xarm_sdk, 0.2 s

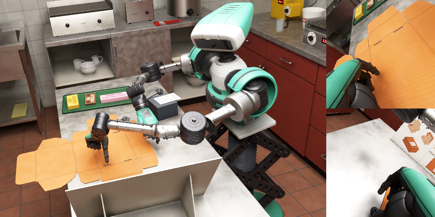R 427 56 28, -7 10 -99, -9 99 11, 18, tips 15 24 124, 15 70 126, 6 43 74, -10 40 66, -22 39 60. L 655 62 23, 1 0 -100, -16 99 0, 61, tips 15 5 124, 15 -99 125, 6 -43 75, -10 -40 66, -22 -39 59. Base. Camera 749 1283 842, -25 -85 -47, -95 32 -6
right.set_servo_cartesian([427.3, 55.5, 28.2, 173.7, -3.2, -174.6])
right.set_gripper_position(156)
right.move_thumb(15.0, 24.2, 123.9)
right.move_index(15.4, 70.3, 125.7)
right.move_middle(5.9, 43.3, 74.0)
right.move_ring(-9.8, 40.0, 65.8)
right.move_little(-21.7, 39.2, 59.9)
left.set_servo_cartesian([655.3, 62.0, 22.7, 179.8, 0.5, -170.9])
left.set_gripper_position(539)
left.move_thumb(14.8, 4.8, 124.5)
left.move_index(15.3, -98.6, 125.0)
left.move_middle(5.9, -43.5, 74.5)
left.move_ring(-10.1, -40.2, 66.2)
left.move_little(-21.7, -39.3, 59.4)
base.move(0.0, 0.0, 0.0)

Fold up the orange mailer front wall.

right.set_gripper_position(154)
right.move_thumb(15.2, 24.0, 123.9)
right.move_index(15.4, 69.9, 124.8)
right.move_middle(5.8, 43.4, 74.0)
right.move_ring(-9.8, 40.1, 65.6)
right.move_little(-21.5, 39.2, 60.0)
left.set_servo_cartesian([656.3, 61.3, 18.3, 179.8, 0.5, -170.9])
left.set_gripper_position(535)
left.move_thumb(14.9, 5.1, 124.1)
left.move_index(15.4, -98.2, 124.8)
left.move_middle(5.9, -43.6, 74.8)
left.move_ring(-10.1, -40.3, 65.7)
left.move_little(-21.5, -39.3, 59.4)
base.move(0.0, -0.1, 0.0)
